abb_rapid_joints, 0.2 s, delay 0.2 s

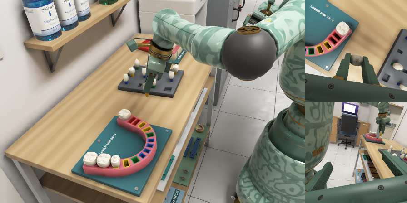R joints 10 46 -24 124 -79 72 -123, 304 -84 136, -18 98 -10, 89 20 41, 110. L joints 65 92 -63 120 -139 88 44, 431 484 132, 29 21 -93, 59 -80 1, 25. Torso joints 268. Camera -36 970 589, 54 -58 -61, -77 -64 -7
T_ROB_R: MoveAbsJ [9.7,46.4,-24.4,123.8,-79.3,72.3,-122.9], vmax, fine, tool0;
T_ROB_R: g_MoveTo 110.0;
T_ROB_L: MoveAbsJ [65.4,91.6,-63.3,120.2,-138.7,87.9,43.9], vmax, fine, tool0;
T_ROB_L: g_MoveTo 25.4;
Set_torso [268.4];

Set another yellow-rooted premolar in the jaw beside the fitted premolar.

T_ROB_R: MoveAbsJ [9.7,46.4,-24.4,124.0,-79.3,72.2,-122.6], vmax, fine, tool0;
T_ROB_L: MoveAbsJ [66.2,104.6,-70.0,115.2,-128.0,74.9,41.5], vmax, fine, tool0;
T_ROB_L: g_MoveTo 0.4;
Set_torso [267.5];
